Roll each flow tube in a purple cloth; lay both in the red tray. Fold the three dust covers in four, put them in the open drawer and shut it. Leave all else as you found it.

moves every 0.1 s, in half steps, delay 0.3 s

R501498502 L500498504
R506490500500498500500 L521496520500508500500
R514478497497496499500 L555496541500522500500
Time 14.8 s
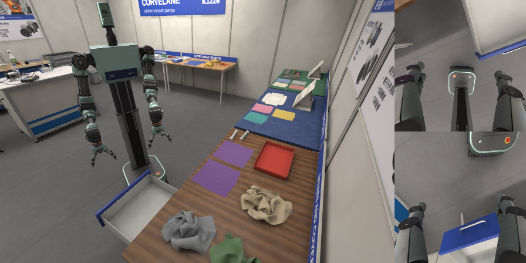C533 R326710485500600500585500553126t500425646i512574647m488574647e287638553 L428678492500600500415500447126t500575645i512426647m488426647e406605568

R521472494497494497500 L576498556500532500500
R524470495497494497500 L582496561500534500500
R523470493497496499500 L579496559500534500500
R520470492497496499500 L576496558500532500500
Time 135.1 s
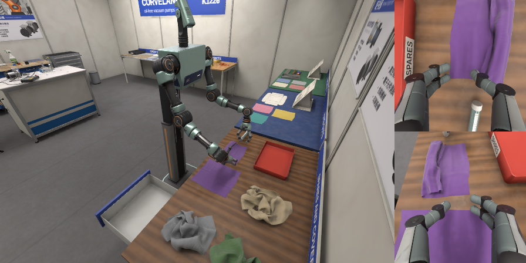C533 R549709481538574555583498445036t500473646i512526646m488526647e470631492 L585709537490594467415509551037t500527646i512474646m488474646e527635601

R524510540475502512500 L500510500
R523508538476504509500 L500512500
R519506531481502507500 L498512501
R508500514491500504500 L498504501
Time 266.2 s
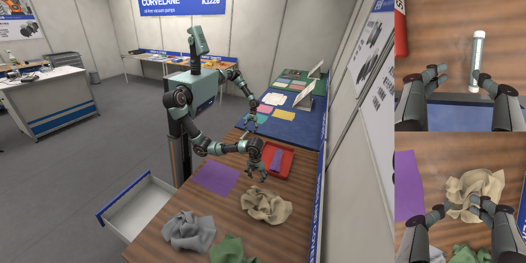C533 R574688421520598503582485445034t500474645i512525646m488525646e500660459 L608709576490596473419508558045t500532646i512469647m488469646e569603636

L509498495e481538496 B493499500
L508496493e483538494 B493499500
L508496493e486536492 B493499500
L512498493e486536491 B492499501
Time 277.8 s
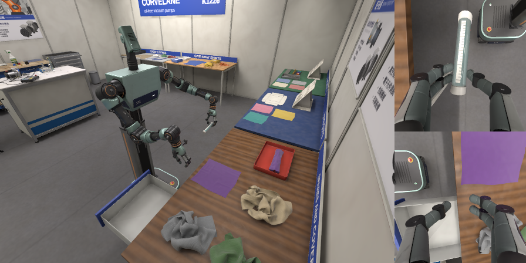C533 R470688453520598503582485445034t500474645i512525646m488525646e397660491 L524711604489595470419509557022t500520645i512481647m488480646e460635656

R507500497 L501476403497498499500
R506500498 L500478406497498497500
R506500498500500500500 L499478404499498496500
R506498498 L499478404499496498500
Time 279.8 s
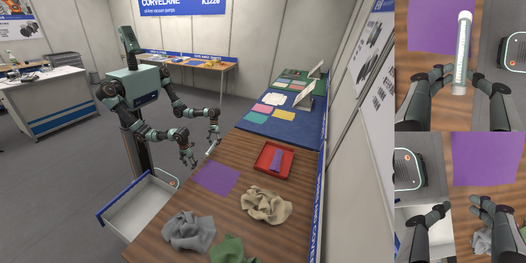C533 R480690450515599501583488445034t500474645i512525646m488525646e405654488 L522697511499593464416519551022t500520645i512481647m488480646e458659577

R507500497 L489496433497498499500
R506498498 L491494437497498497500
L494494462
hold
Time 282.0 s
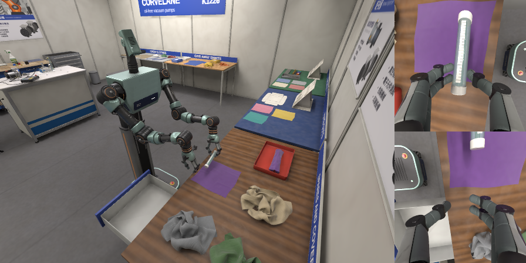C533 R483697449513599500583489445034t500474645i512525646m488525646e408658487 L521703489502593463416522549022t500520645i512481646m488480646e457657560

R498518501e507528495 L498516501e507530495
R500502500500500500500
R499496503
hold
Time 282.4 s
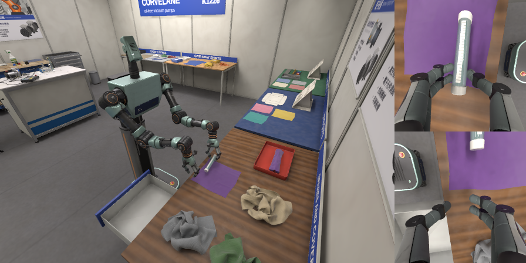C533 R483706449513599500583489445034t500474645i512525646m488525646e408667487 L520712489502593463416522549022t500520645i512481646m488480646e457666560

hold
hold
L504504488
L510508470
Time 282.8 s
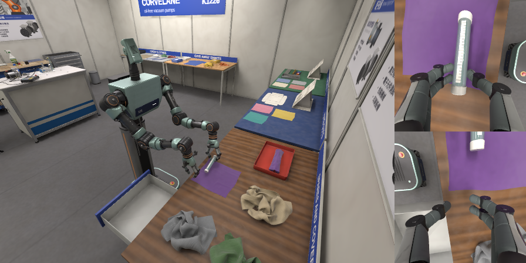C533 R483707449513599500583489445034t500474645i512525646m488525646e408669487 L521713489502593463415522549022t500520645i512481646m488480646e457668560

L511510463
L510508466
L510508466498498501500
L510508466
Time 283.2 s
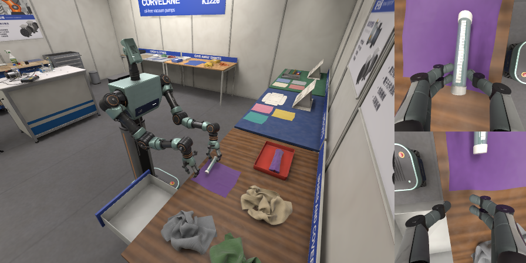C533 R483707449513599500583489445034t500474645i512525646m488525646e408669487 L522714485502593463415521549022t500520645i512481646m488480646e459665558

L510508466
R498498501 L508508467
L504508481
L500506496
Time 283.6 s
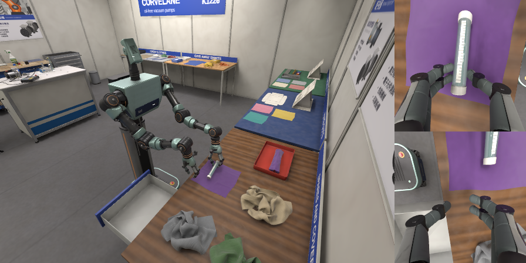C533 R483707449513599500583489445034t500474645i512525646m488525646e408669487 L525717477502593463415521548022t500520645i512481646m488480646e464658553

L499508503
L498508505
L497508503
L497508503
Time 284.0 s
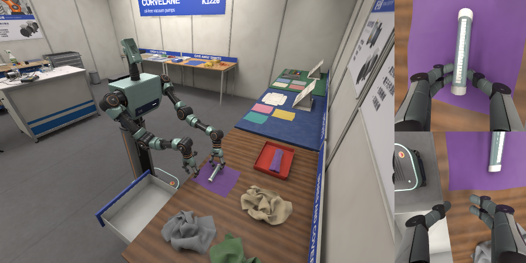C533 R483707449513599500583489445034t500474645i512525646m488525646e408669487 L526719472502593462415521548022t500520645i512481646m488480646e469650550

hold
hold
L495498504
hold
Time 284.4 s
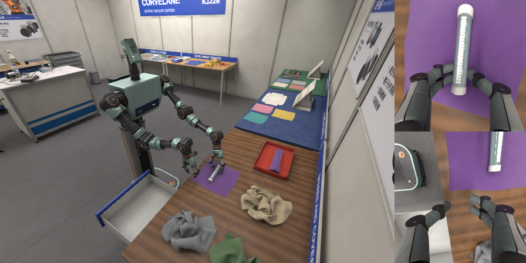C533 R483707449513599500583489445034t500474645i512525646m488525646e408669487 L526722472502593462415521548022t500520645i512481646m488480646e470649549

hold
hold
hold
hold
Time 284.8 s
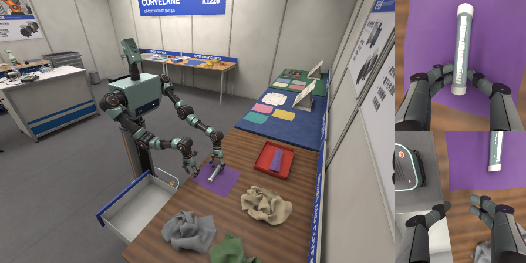C533 R483707449513599500583489445034t500474645i512525646m488525646e408669487 L526722473502592462415521548022t500520645i512481646m488480646e470649550

L495498504
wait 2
Lt500489496i500512496m500507498
Lt500496499i500504499m500502499
L496496501t500501500i500499500m500499500
Lt500502500i500498500m500498500
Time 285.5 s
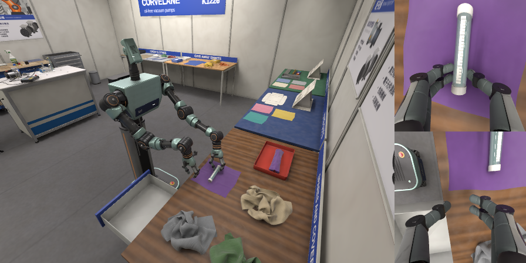C533 R483707449513599500583489445034t500474645i512525646m488525646e408669487 L526722473502592462415521548022t500520645i512481646m488480646e470649550

Lt500504500i500497500m500497500
Lt500504500i500497500m500497500
Lt500504500
hold
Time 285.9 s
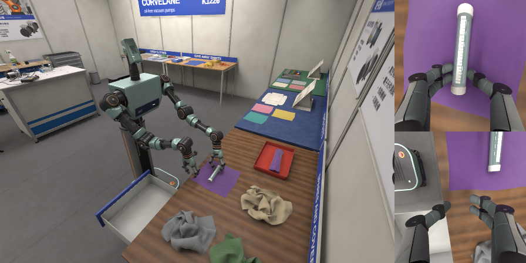C533 R483707449513599500583489445034t500474645i512525646m488525646e408669487 L526722473502593462415521548026t500521645i512478646m488478647e470649550

Lt500503501
L497496503
hold
Lt500502500
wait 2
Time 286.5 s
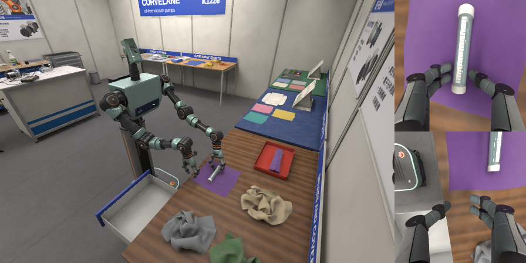C533 R483707449513599500583489445034t500474645i512525646m488525646e408669487 L526721472502593462415521548032t500525645i512476646m488475647e470649550

R501504504501500502500 L496488506
R507510508500500504500 L495480510t500501500
R508510510500500504500 L496478512
R507510508500498504500 L498478511i500499500
R509510507500498504500 L498478511
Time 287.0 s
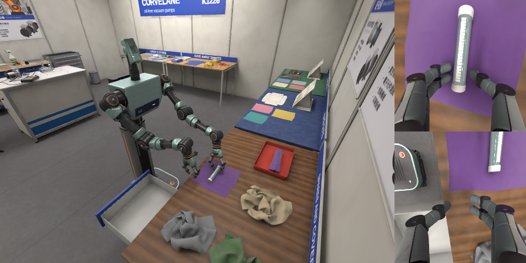C533 R483708449512599500583490445034t500474645i512525646m488525646e408668487 L526720473502593462415521548034t500527645i512476646m488475647e469650550

R509512507500500504500 L496478512502500499500
R507512508500500504500 L490488525511500500500
R508510510500500504500 L485496538518502502500m500499500
R508510510 L481502544522502502500
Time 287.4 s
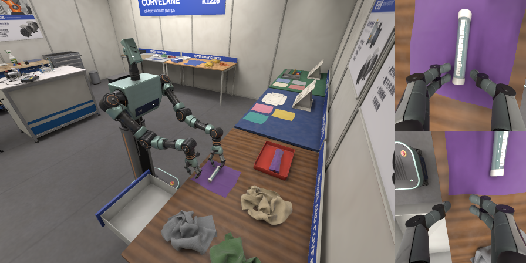C533 R486711451508600500584494446034t500474645i512525646m488525646e411666487 L526716475502593462415521548035t500527645i512475646m488475647e467654552

R507510508501500504500 L481504546525502503500
R507510508500500504500 L481502546525502503500
R509512507500500504500 L481504546524502501500
R507512508500500504500 L483504543522502502500
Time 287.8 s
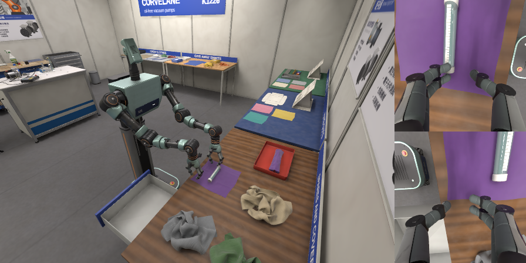C533 R488714452505600500584496445034t500474645i512525646m488525646e413664488 L523716483501597475415514551035t500527645i512475646m488475647e464657552

R507508508500500504500 L484502541520502503500
L489500526513502501500
R499500503
L496498501
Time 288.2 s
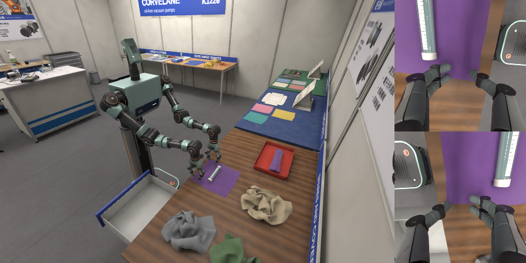C533 R490717454501600500584500445034t500474645i512525646m488525646e416661487 L519717494498600493416503554035t500527645i512475646m488474647e462659552

R498498501
hold
hold
hold
hold
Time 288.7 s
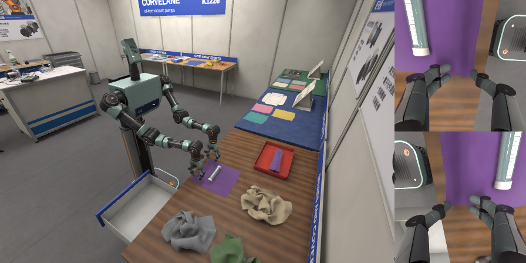C533 R490717454500600500584500446034t500474645i512525646m488525646e417660487 L519717496498600497416500555035t500527645i512475646m488474647e461659552

R499498503 L500498500
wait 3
R498504501 L498504501
R498512501 L498512501
R498516501 L499516503
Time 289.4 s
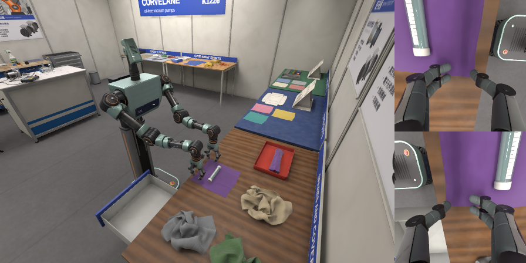C533 R490717454500600500584500446034t500474645i512525646m488525646e417660486 L519717495498600497416500555035t500527645i512475646m488474647e461659552

R498514501 L499514503
R498512501 L498512501
R498508501 L498508501
R498506501 L498506501
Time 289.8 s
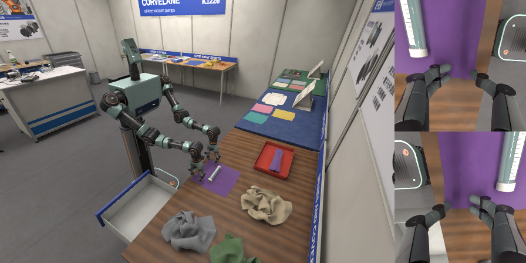C533 R490720454500600500584500446034t500474645i512525646m488525646e417660486 L519720495498600497416500555035t500527645i512475646m488474647e462659552

R498506501 L498504501
L499502503
hold
hold
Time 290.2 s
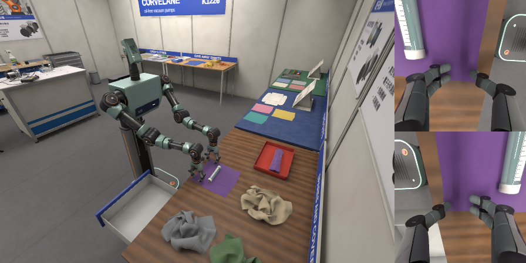C533 R491723454500600500584500446034t500474645i512525646m488525646e417660486 L519723495498600497416500555035t500527645i512475646m488474647e462659552

R500500500t500504500i500496500m500496500 L500500500t500497500i500504500m500504500
R502500499499500498500t500505500i500495500 L502500499t500496500m500505500
R504500499m500496500 L504500499t500496500i500504500
R503500497t500505500i500495500m500496500 L504500499499500498500t500496500i500504500m500504500
R503500497499500498500t500505500i500495500m500496500 L504500499t500496500i500504500m500504500
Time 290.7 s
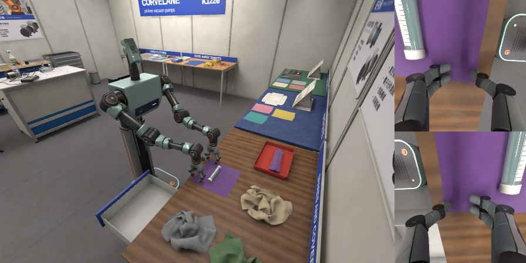C533 R491723454500600500584500446033t500474645i512524646m488524646e418659485 L519723495498600497416500555034t500526645i512476646m488475646e462658552

R503500497i500495500m500496500 L504500499t500496500i500504500m500504500
R503500497t500504500i500495500m500496500 L506500498499500498500t500496500i500504500m500504500
R505500496497500499500t500504500i500495500m500496500 L506502498t500496500i500504500m500504500
R505500496t500504500i500495500m500496500 L506502498t500496500i500504500m500504500
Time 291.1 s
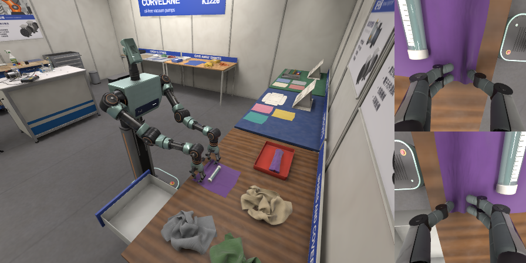C533 R492723453501600500584499445021t500481645i512518646m488519646e418658485 L520723494499600496416501555024t500522645i512481646m488481646e463657552

R503502497499500498500t500504500i500495500m500496500 L506502498497500499500i500504500m500504500
R505502496t500504500i500495500m500496500 L504502499t500496500i500504500m500504500
R505500496499500498500t500503501i500495500m500496500 L504502499499500498500i500504501m500504501
Rt500503501i500495500m500496500 L504502499t500497500i500504500
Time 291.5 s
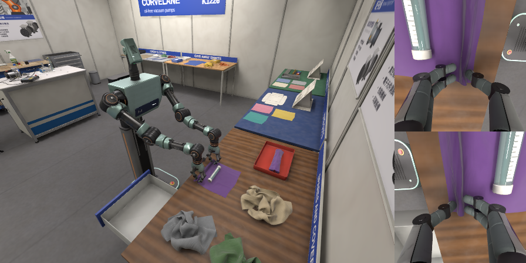C533 R493723452502600499584498446011t500485645i512513647m488515646e419657484 L522723494500600496416502555015t500517645i512485646m488486646e465655551

Rt500504500i500495500m500496500 Lt500497501i500505500m500504501
R498502501t500504500i500495500m500496500 Lt500497501i500506500m500504501
Rt500504500i500495500m500495500 Lt500496500m500505500
Rt500504500m500495500 Lt500495500i500505500m500506500
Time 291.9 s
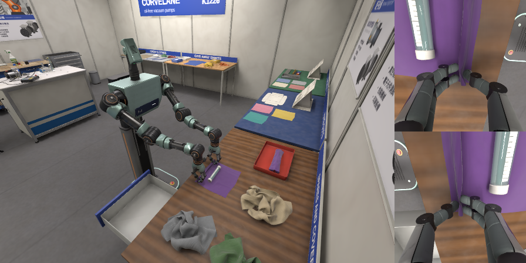C533 R494723452503600499584497445002t500490645i512507647m488510646e420656483 L523723493500600496416503555006t500514645i512490647m488491646e466654551

Rt500501500m500495500 Lt500495500i500506500m500506500
Ri500496499m500494500 Lt500495500
Rt500511495i500490495m500492496 Lt500498499i500503499m500502499
Rt500520489i500483491m500485492 Lt500487494i500511495m500511495
